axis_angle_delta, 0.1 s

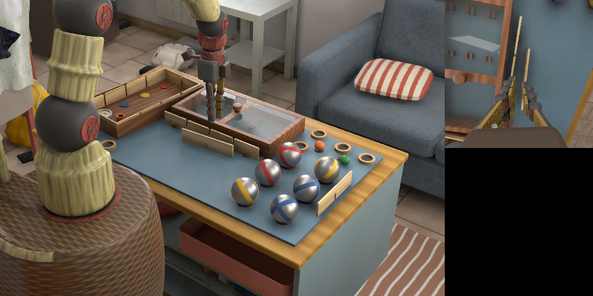R 595 45 124, -1 0 -100, -98 -18 1, 12. Base. Camera -704 -911 1045, 68 49 -54, 58 -82 0

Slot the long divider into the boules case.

position: 1.7 2.6 -2.5; rotation: 0.02 -0.05 -1.00 8.0
